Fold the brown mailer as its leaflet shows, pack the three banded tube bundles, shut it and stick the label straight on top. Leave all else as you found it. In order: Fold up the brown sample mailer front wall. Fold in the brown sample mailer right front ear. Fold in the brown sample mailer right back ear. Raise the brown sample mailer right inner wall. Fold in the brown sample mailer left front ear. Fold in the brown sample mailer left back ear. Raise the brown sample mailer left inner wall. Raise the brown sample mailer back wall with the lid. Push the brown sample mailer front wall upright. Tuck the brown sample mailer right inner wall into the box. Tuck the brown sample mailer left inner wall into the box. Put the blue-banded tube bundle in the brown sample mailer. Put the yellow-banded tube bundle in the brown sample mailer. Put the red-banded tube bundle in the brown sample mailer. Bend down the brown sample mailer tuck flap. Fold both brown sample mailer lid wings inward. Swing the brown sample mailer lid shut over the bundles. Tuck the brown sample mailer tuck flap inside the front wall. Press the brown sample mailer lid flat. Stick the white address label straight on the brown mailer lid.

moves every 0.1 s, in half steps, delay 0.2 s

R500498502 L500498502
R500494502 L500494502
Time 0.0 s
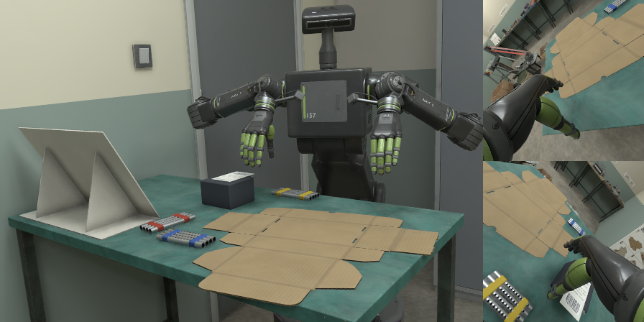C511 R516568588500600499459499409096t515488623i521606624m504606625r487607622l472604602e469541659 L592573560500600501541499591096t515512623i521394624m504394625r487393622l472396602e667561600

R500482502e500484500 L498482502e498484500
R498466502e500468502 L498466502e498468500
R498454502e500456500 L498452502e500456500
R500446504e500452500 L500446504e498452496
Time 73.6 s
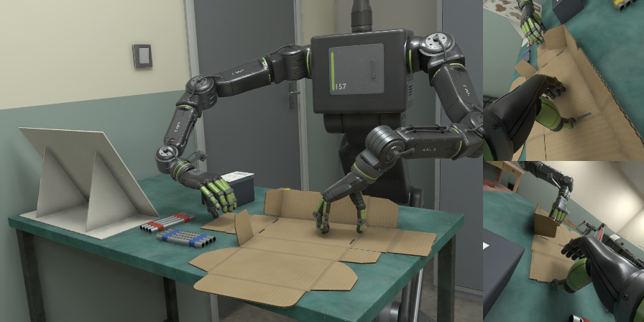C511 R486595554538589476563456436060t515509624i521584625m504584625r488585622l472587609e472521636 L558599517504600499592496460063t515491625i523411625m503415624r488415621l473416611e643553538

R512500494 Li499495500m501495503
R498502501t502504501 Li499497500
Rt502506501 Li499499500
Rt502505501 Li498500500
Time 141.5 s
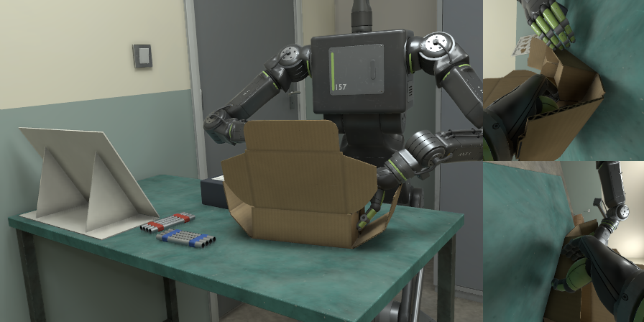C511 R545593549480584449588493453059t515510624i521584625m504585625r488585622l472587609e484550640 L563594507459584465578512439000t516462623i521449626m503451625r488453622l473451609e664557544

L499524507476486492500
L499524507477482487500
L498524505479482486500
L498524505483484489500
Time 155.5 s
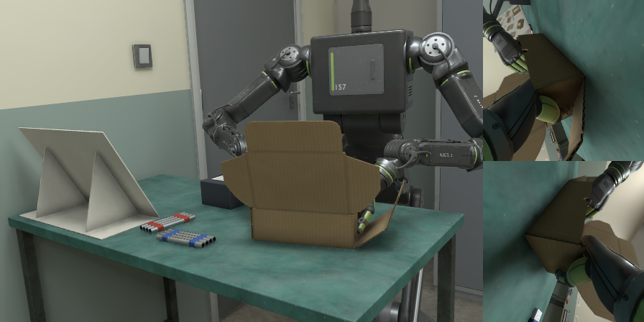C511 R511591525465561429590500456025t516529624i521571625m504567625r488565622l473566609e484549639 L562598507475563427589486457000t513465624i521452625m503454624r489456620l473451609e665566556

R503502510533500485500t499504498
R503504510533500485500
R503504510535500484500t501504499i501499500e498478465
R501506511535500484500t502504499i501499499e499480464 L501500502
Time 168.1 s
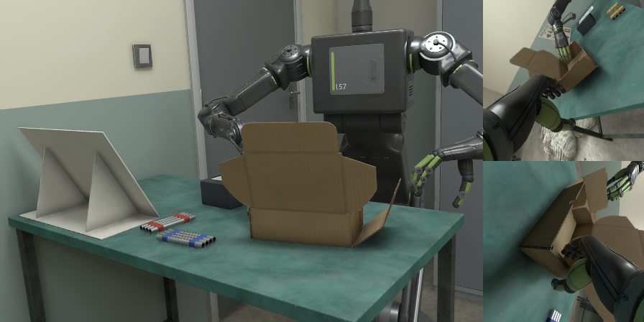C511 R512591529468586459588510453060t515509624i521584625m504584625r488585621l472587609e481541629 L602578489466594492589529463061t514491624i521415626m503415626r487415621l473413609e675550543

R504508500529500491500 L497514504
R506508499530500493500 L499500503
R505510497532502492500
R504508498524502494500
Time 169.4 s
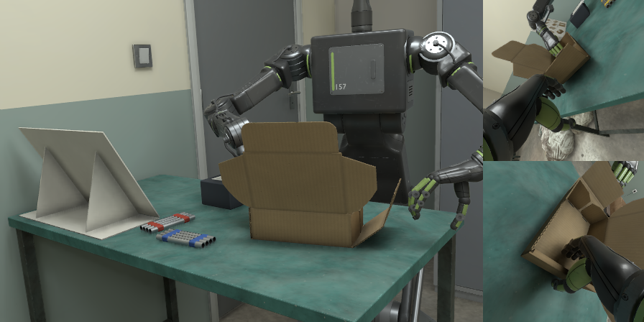C511 R515596529478597496589518457060t515509624i521584625m504584625r488585621l472587609e488538612 L601588489469594489590525464061t514491624i521415626m503415626r487415621l473413609e674553545

hold
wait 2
R499504503
R499510503
R502512504
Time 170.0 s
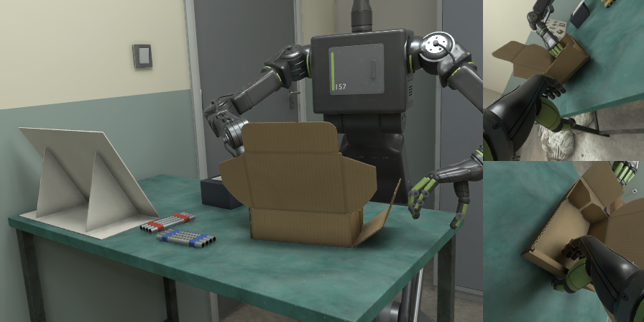C511 R514596529478597496589518457060t515509624i521584625m504584625r488585621l472587609e488538612 L601587489469594489590525464061t514491624i521415626m503415626r487415621l473413609e675553545

R500516504
R497518504i501502501
R496520505 L498498501499500498500
Rt500501501i501504501
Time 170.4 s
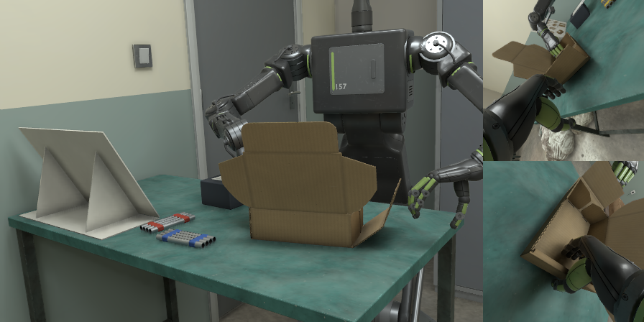C511 R515597529479598495589517457059t515509624i520582625m504584625r488585621l472587609e488539612 L601587489469594489590525464061t514491624i521415626m503415626r487415621l473413609e674553545

R497520506
Ri500505501
Ri500506501
L497500504
R497522506t500502500i500507501 L487508509500498504500
R497524506i500507500 L474516516501496506500
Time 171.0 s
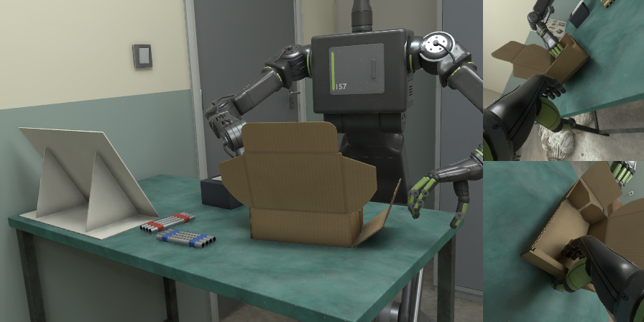C511 R515597529480598494589516457059t515508625i521582625m504584625r488585621l472587609e488539612 L601587489470595489590525463061t514491624i521415626m503415626r487415621l473413609e674552545

Ri500508500 L461520520497496508500
L454520524493496508500
Ri500509500 L450508526487494514500
L451494528482492521500
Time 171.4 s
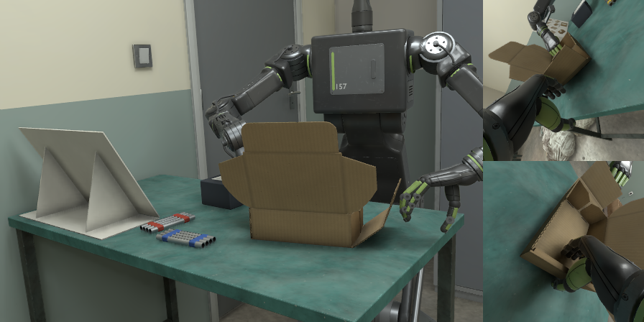C511 R515597529480598494589515457058t515509625i521582625m504584625r488585621l472587609e488539612 L596590492466593488589528465061t514491624i521415626m503415626r487415621l473413609e673556548

Ri500509500 L456482528478490523500
Rt499501499i500510500 L457474525477490521500m501500500
L454470524480490517500
Ri500510500 L452470525485492515500t501499500m501500499
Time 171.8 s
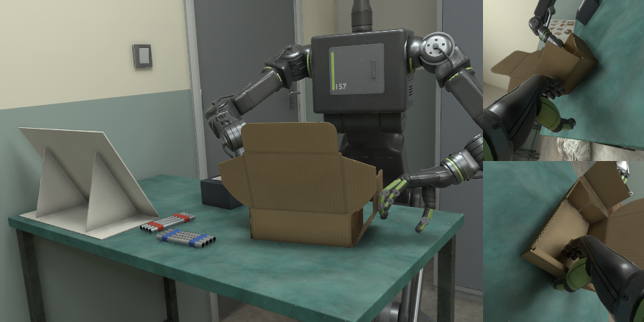C511 R515597529480598494589515457059t515509625i521582625m504584625r488585621l472587609e488540612 L585590498455585474587535467061t514491624i521415626m503416626r487415621l473413609e673562556

Ri500511500 L451470523490494512500
L451470523495496507500
Ri500512500 L447478523495498503500
Rt501500501 L445494524i501496500
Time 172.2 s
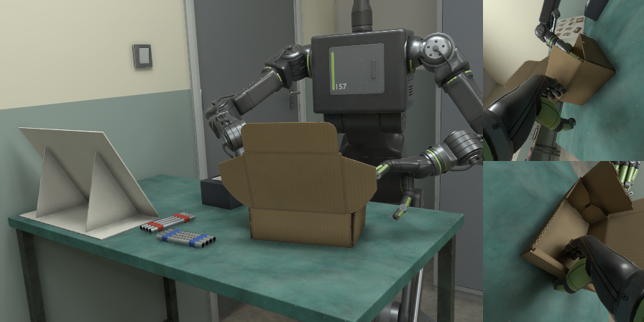C511 R515597529480598494589515457058t514510624i521582625m504584625r488585621l472587609e488540612 L576584502449577462585541467060t515491624i521416626m504416625r487415621l473413609e672567561

L450518521i501495500
Ri501513500 L461538516499500498500i502496500
L478542509498500496500
L492536502499500494500
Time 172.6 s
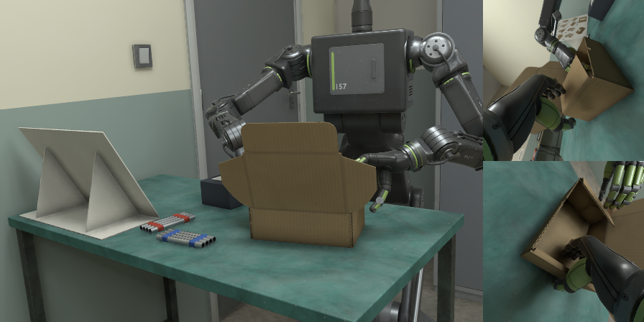C511 R515597529480598494589515457059t515510624i521583625m504584625r488585621l472587609e488539612 L564581507447574458585542467060t515491624i520416625m505416625r487415621l473413609e666569562

Ri500513500 L499522498
hold
Li500501500
Rt500499500 Li500502500
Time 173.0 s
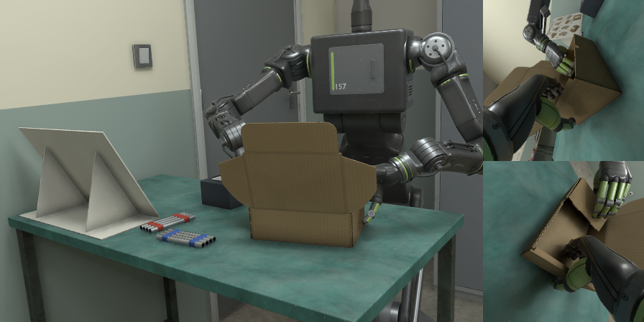C511 R514597529480598494589515457059t515510625i521583625m504584625r488585621l472587609e488539612 L561588508450575458586539467061t515491624i522414625m505416625r487415621l473413609e663571563

Ri500514499 L499502498499500498500t500494500i500501500m499505500r500505500l500504500
L491504500493498495500
L483506502488498490500r500505500l500504500
L488506502487498489500t500496500m500504500r500505500l500504500
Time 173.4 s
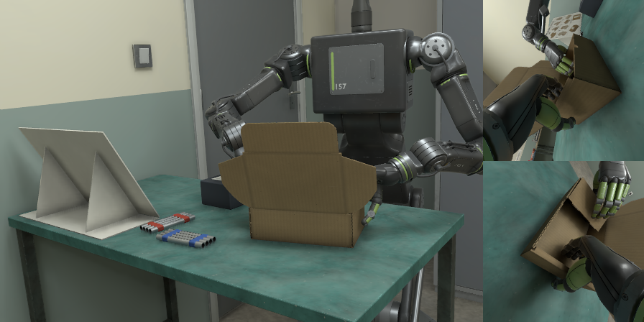C511 R514597529480598494589515457059t515509625i521583626m504584625r488585621l472587609e488539612 L560589508450575457586538467057t515488624i521414625m504418625r487418621l473416610e663571563

L497504499486496489500t500501500m500504500r500505500
Ri501514499 L501506497486496489500m500504500r500505500l500504500
L500508496486498489500m500504500r500505500l500503500
L502506495486498489500t500494500i500504500m500501500r500499500l500501500
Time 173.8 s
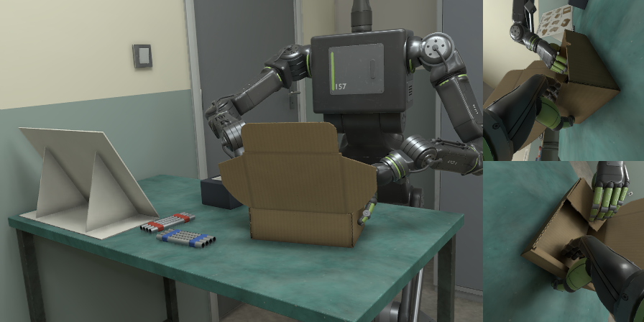C511 R514597529480598494589515457060t515509625i521584625m504584625r488585621l472587609e488539612 L559590509457574448590527465053t515486624i521414625m504423625r487424621l473421610e661571563

R502524504 L504506495486498489500t500492500i499505500
Ri500514500 L504506495487498489500t500492499m500501500r500498500l500500499
L503504496487498489500t500494499i500505500m500502500r500501500l500502500
L503504496486498489500t501494499i500506500m500503500r500503500
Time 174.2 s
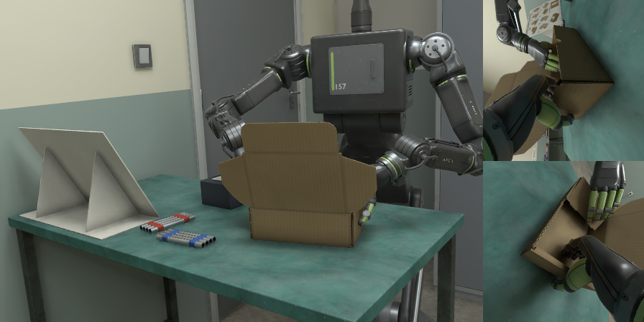C511 R514597529480598494589515457060t515509625i521584625m504584625r488585621l472587609e488539612 L560591508464571440592516464046t515481624i521416625m504425625r487425621l473422609e661572564

Ri500515499 L503504496486498489500t500494500i500507500m500503500l500503500
L503504494486500489500t500493499i500507500m500503500r500502500
R502524504 L503504494486500491500t500492499i500508500m500504500r500502500l500503500
Ri501516498 L506502495488500495500t500491498i500509499m500504499r500503500l500503500
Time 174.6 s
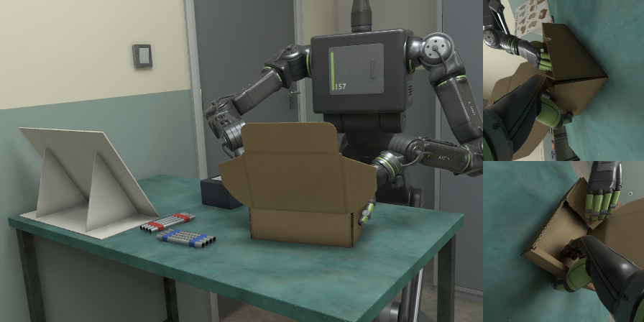C511 R514597529480598494589515457060t515509625i521583626m504584625r488585621l472587609e488539612 L560592507470567432593505464038t516476624i521420625m504428625r487427621l473425609e660573565

L506502495491500500500t500492499i500509499m500504500r500503500l500503500
L506502495490500503500t499491498i500509498m500504499r500504500l500503500
R502522504 L506500495491500505500t499492498i500509498m500504499l500503500
L504500495495500503500t500491498i500509499m501506499r500504500l500503500
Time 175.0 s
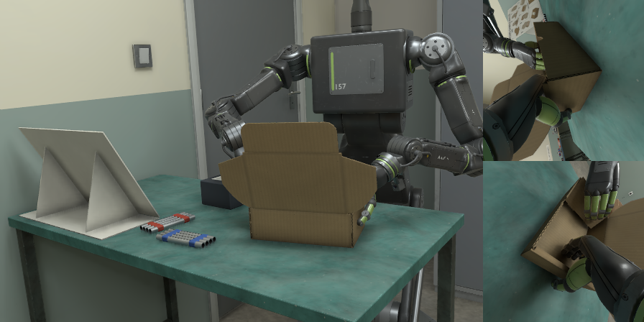C511 R514597529480598494589515457060t515509625i521584625m504584625r488585621l472587609e488539612 L561592506472561426593499464025t516469623i521426625m504433625r487431621l473429609e660573566

Lt500491498i500509499l500503500
Lt500489497i500510498m500506499
Lt500487496i499511498m500507498r500502500l500503500
Ri500513500 Lt500486496i499512498m500508498r500502500
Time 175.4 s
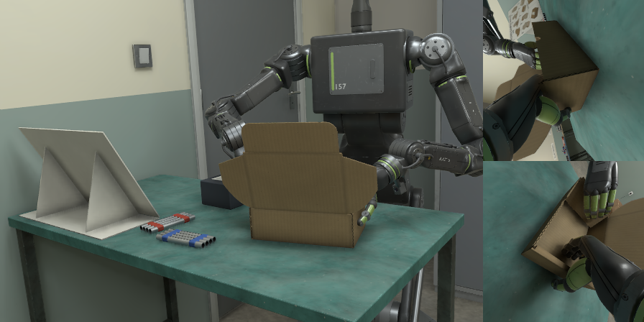C511 R514597529480598494589515457061t515509625i521586625m504584625r488585621l472587609e488539612 L562592505471558424593500464020t516467623i521429625m504435625r487435621l473433609e662573567

Lt500485495i499512497
Lt501483494i500513497m500509497r500502500l500501500
Lt501482494l500502500
Ri501513499
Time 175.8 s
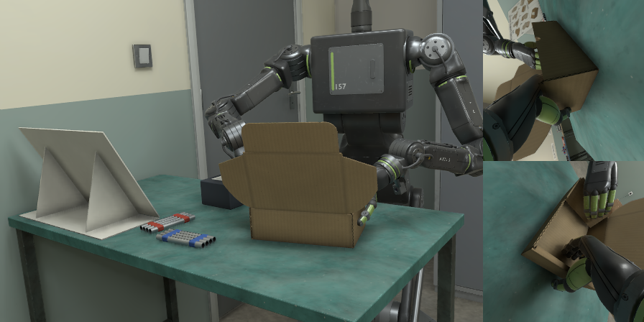C511 R514597529480598494589515457060t515509625i521585626m504584625r488585621l472587609e488539612 L562592506471558424593499464018t516466623i521431625m504436625r487437621l473435609e662573567

Li499513497m501509497r500501500
hold
hold
Ri500512499 Lt501481493i500513496m500510496
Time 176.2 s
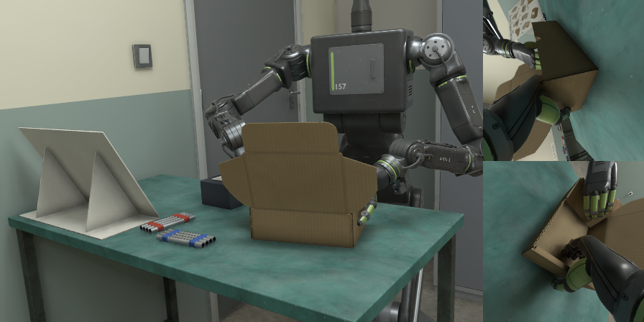C511 R514597529480598494589515457060t515509625i521585626m504584625r488585621l472587609e488539612 L562592505471558424593499464017t516466623i521431625m504436625r487438621l473437609e662573567

hold
Lt501482494
Li499512497m501509496
Ri501512499 Lt501481493i499513496m501510496
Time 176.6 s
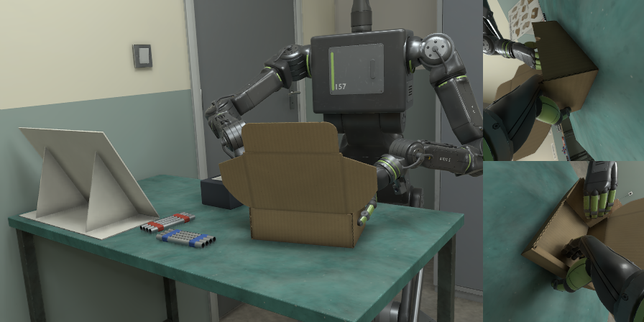C511 R514597529480598494589515457060t515509625i521585625m504584625r488585621l472587609e488539612 L562592505471558424593500464016t516466623i521432625m503437625r487439621l473437609e662573567

Lt501477491i499515496
Lt502474489i499516495m501512495
Lt502473488i499517495
Lt501481493i500512497m501510496
Lt500484494i500511497
Ri501511500
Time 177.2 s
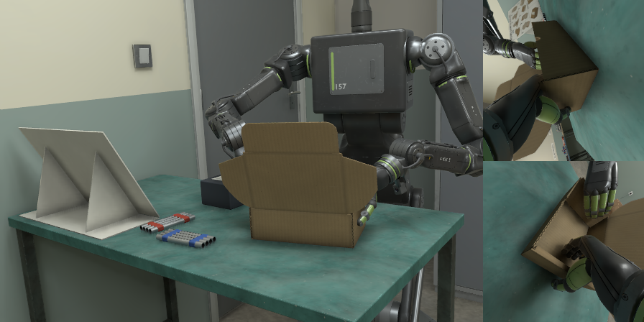C511 R514597529480598494589515457060t515509625i521585625m504584625r488585621l472587609e488539612 L562592505471558424593499464016t516465623i521432625m504437625r487439621l473437609e662573567

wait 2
L500502500t500487496i499509498m500509496
L500508500t499490497i500507498m500508496
L501514497t499492498m500508497
L501518497i500506498m500507497
L501522497t501491497
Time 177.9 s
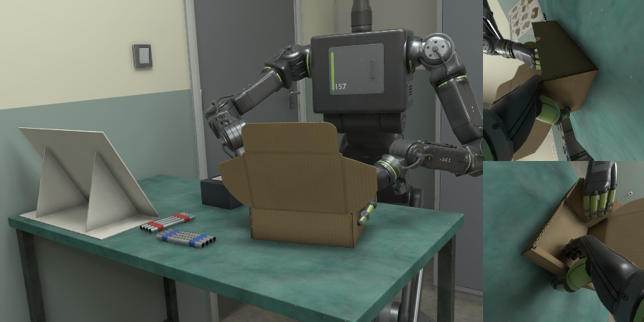C511 R514597529480598494589515457060t515509625i521585625m504584625r488585621l472587609e488539612 L562592505471558424593500464016t515466623i521433625m504437625r487439621l473437609e662573567

R502524504 L502526499t502489497
L504530498
L504534498t503488496m501503499
L504538498
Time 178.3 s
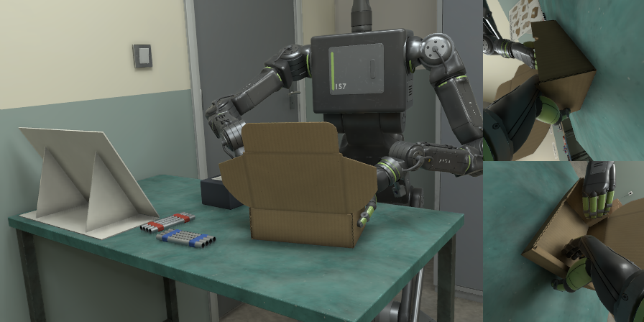C511 R514597529480598494589515457060t515509625i521585625m504584625r488585621l472587609e488539612 L562593505470557424593500464015t513467623i521434624m503439624r487439621l473437609e662573568

R502526504i501510500 L504540498
hold
Lt505489497i500502500m500503500
Ri502510499
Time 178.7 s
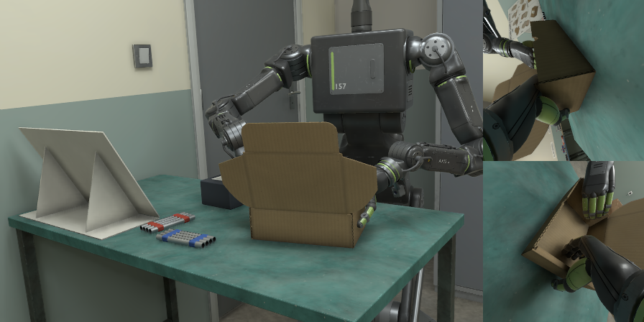C511 R514597529480598494589515457060t515509625i520585625m504584625r488585621l472587609e489540612 L562594505471559424594500465015t512467623i521435624m504439624r487439621l473437609e661574568

hold
hold
L503538496
R501526502i503510500 Lt506481493i500506498m501505498
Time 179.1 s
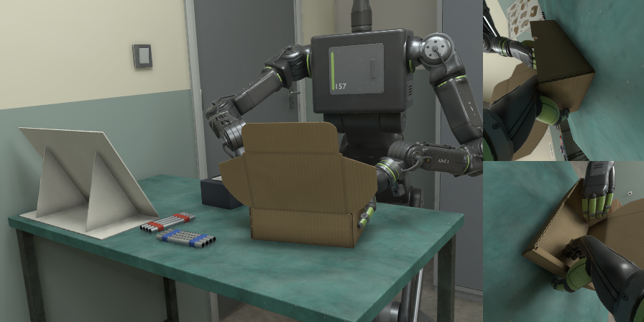C511 R514597529480598494589515457060t515509625i520585625m504584625r488585621l472587609e489540612 L562594506472560425594500465015t511467623i521436624m504439625r487439621l473437609e661574567

L504540498t507471487i500512496m501508497
Ri503509501 Lt507470487
L504540498t508470487i499511497m500509497r500502500l500502500
Lt508470487
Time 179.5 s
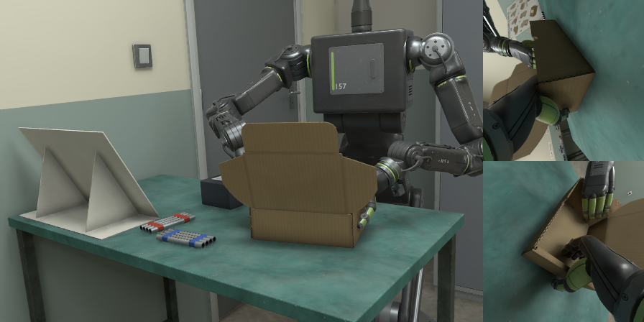C511 R514597529480598493589515456060t515509625i521585625m504584625r488585621l472587609e489540612 L562594505473560425594500465012t511466623i521438623m504440624r487439621l473437609e661574567

hold
R500528504
L501540497
hold
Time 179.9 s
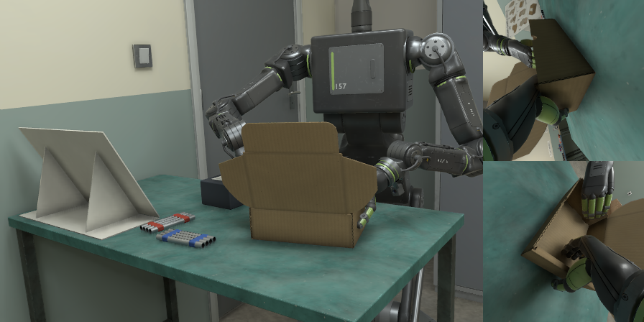C511 R515597529480598493589515456060t515509625i521584626m504584625r488585621l472587609e489540612 L562595506474561425594499467010t510465623i520440624m504441624r487441621l473439609e660574568

hold
hold
Lt504484495i500505499m500504499
Lt500501500i500500501m500501500
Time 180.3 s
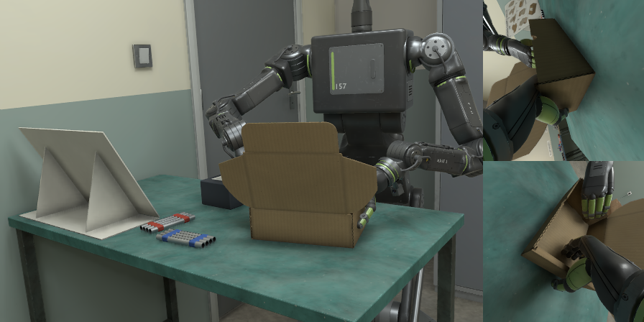C511 R515597529480598493589515456060t515509625i521584626m504584625r488585621l472587609e489540612 L562595505474561425594499467009t510465623i520440623m504442624r487441621l473439609e660574568

Ri503510499 Lt501500500i500500499m500500499
L503540496t501499500i500500499m500500499
Lm500499500
Lt507498501i501494502m500498501
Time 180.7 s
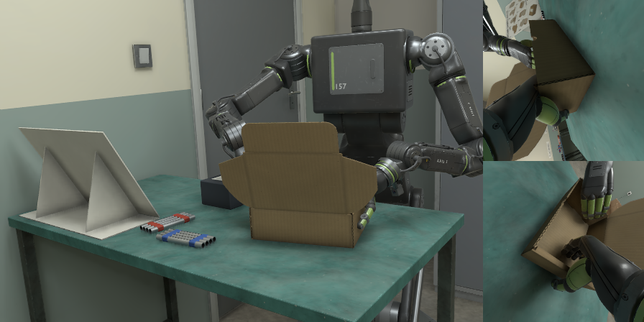C511 R514597529480598493589515456060t515509625i521585625m504584625r488585621l472587609e489540612 L562595506473562426594500466013t509469623i520440623m504442624r487441621l473439609e660574568

L506536495t507493499i501497501m500499500r500501500l499501500
Ri502509501 L506536495t506487497i500501500m500501500
L506536495t504485496i500504499m500503499l500501500
hold
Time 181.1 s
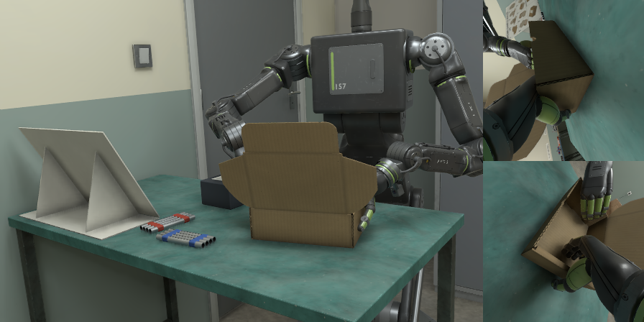C511 R514597529480598493589515456060t515509625i521585625m504584625r488585621l472587609e489540612 L561596506473562426594500465017t512470624i521436625m504440624r487441621l472439609e660574567

hold
Lt503489497i500501500
Lm500501500
Ri502509500 L504518498489506506500t502495499i500501500
L498486501486508507500t500499500i500500499m500501500
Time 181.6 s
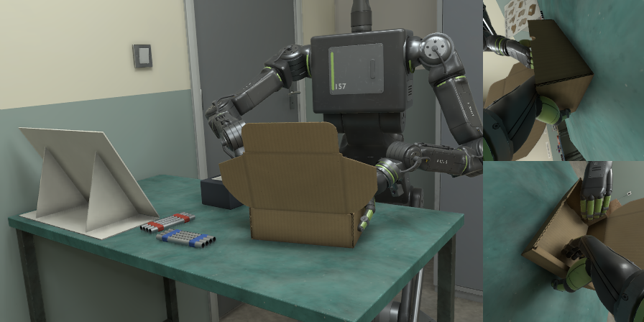C511 R514597529480598493589515456060t515509625i521585626m504584625r488585621l472587609e489540612 L562596506474562426594499466014t513469624i521439624m504441624r487442621l473440609e660574568

L496470502485510510500t500502500i500498500m500498500r500498500l500498500
L496474502t499504500i500496500m500495500r500495500l500495500
R499524507 L498490505501504502500t499503499i500496500r500495500l500495500
L501500506519502493500
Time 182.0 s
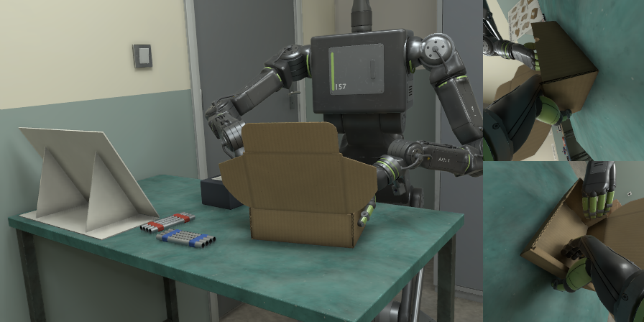C511 R515597529481598494589515457059t515509625i522583626m504584625r488585621l472587609e488540612 L561592506470557424593500463019t514472625i521436624m504440625r487441621l473439609e662573567

Ri501511499 L503504505530500489500i500499500
L505504504534500487500
L506504503533500485500e478490471
L506504503533500485500
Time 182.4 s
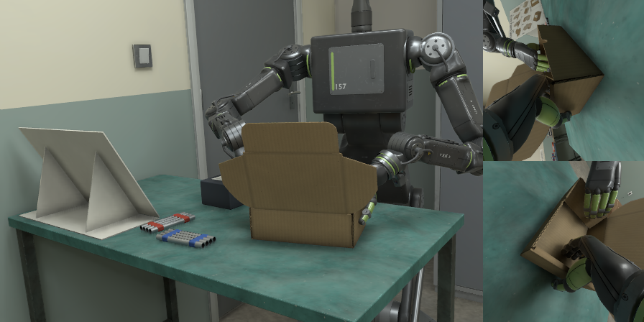C511 R515597529480598494589515457060t515509625i522584625m504584625r488585621l472587609e488540612 L562592507473570434593501462025t513474624i521432624m504436625r487436621l473435609e661571563

Ri500511500 L505506504534500487500
L506506503534500487500
L506508503536500486500i500502500
L506510503536500486500m500500499
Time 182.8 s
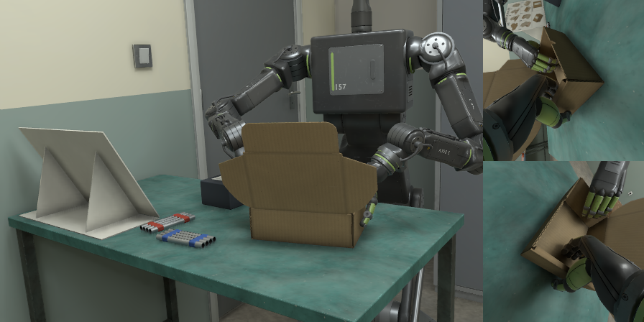C511 R515597529480598494589515457060t515509625i521584625m504584625r488585621l472587609e488540612 L563594509481587454593500462025t513474624i521432624m504435625r487436621l473435609e656569557

L505508502526500489500i500501500
hold
hold
Ri500511501 L500500500500500500500m500501500
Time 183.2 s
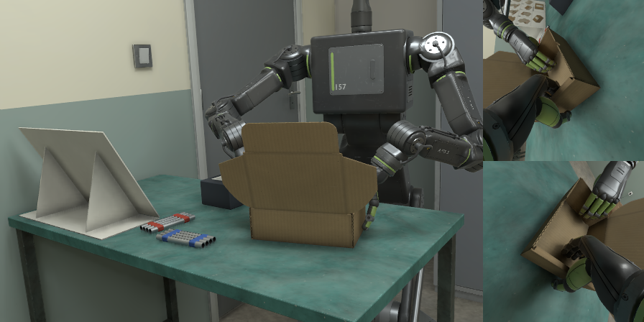C511 R515597529480598494589515457060t515509625i521584625m504584625r488585621l472587609e488540612 L564596511489596473593500462025t513474624i521433625m504435624r487436621l473435609e651565551

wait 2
L502500499
hold
L504502498
Ri500512499 Lm500501500
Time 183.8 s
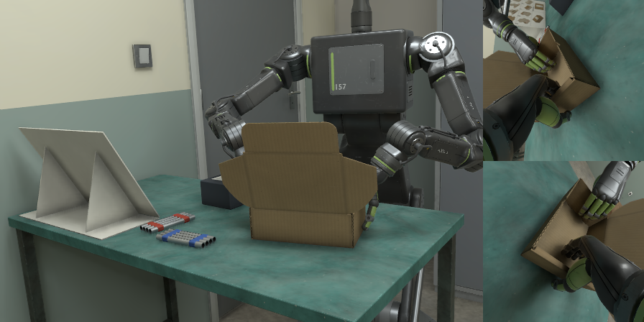C511 R515597529481598494589515457060t515509625i521584626m504584625r488585621l472587609e488540612 L564596511489596474593500462025t513474624i521433624m503435624r487436621l473435609e651565551

hold
hold
Ri501512499 L506498495505498497500t502496501i500502501m501498501r500505500l500505500
L511498492509496495500
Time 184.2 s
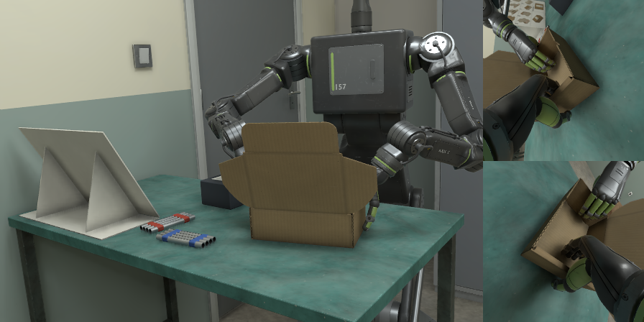C511 R515597529481598494589515457060t515509625i521584626m504584625r488585621l472587609e488540612 L565596511489596474593500462025t513474624i521434624m503435624r487436621l473435609e651565551

Ri501512499 L508498494505496497500t502496501i500503501r501500500l500505500
L503498496t501495500i500505500l500501500
Lt501494500i500506500r500499499l500500499
Lt500494500i500506500l500500499
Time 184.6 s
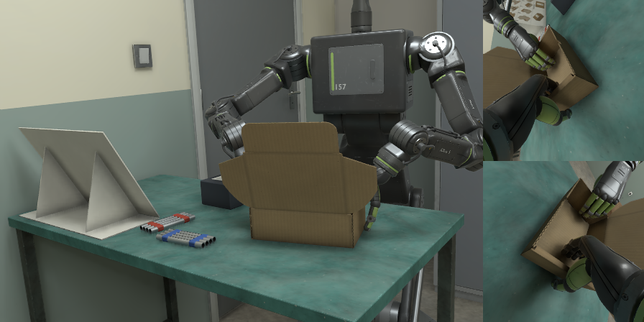C511 R514597529481598494589515457060t515509625i521584625m504584625r488585621l472587609e488540612 L566596510491597477593500464021t514470625i521435626m504433625r487438622l473438609e651565550

Lt500495500i500501500
Lt500495500i500500499l499500500
Lt500495500l499499501
Ri500511499 Lt500495500
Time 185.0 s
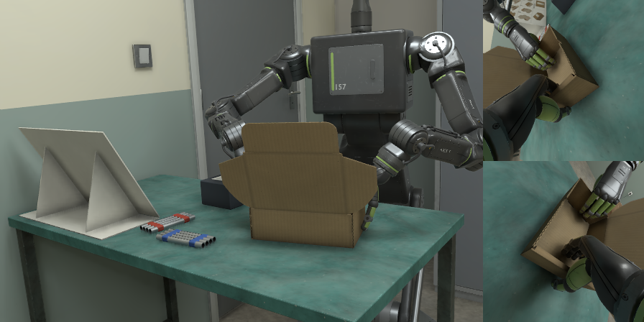C511 R514597529481598494589515457060t515509625i521585625m504584625r488585621l472587609e488540612 L566596510492597477593500464013t515464625i521439626m504433625r487437621l473438609e651565550

Lt500494498i500506499m500502500
Lt502482492i499513496m500505498r500502500l500502499
Lt504471484i499519493m500508497r501504499l501503499
Lr501504499
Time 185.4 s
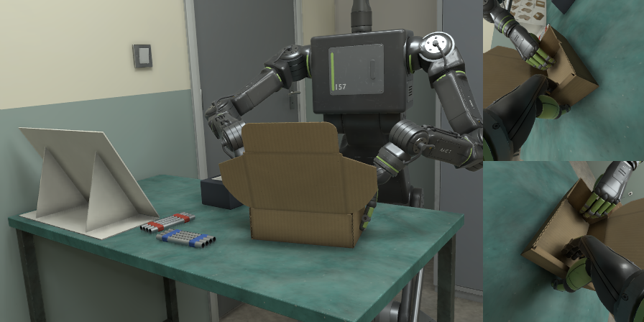C511 R515597529480598494589515457060t515509625i521584625m504584625r488585621l472587609e488540612 L566596510492597477593500464009t515459625i521438626m504433625r487436621l472436610e651565550

Ri500511500 L499496498489500506500t503478489i499516494m500503499l500502500
L498494496478500509500t502482491i499513495m500502499l500501500
L497492495472498510500t502484493i499512496m500501500r500503499
Ri501511501 L495490496470498511500t502485494i500511496l500502500
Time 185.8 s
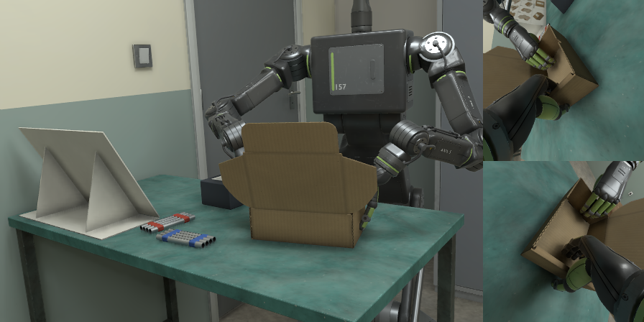C511 R515597529480598494589515457060t515509625i521584624m504584625r488585621l472587609e488540612 L566596509490596474593500464004t516457623i521439626m504437624r488437621l472437609e652565551

L495488496471500513500t502486494i500510497m499500500
L495488496471500513500t501486494i499509497r500502499
L495490496471500513500t500486495i499508498m500499500
Ri502510500 L495488498471500513500t500486495i499507498m501500500
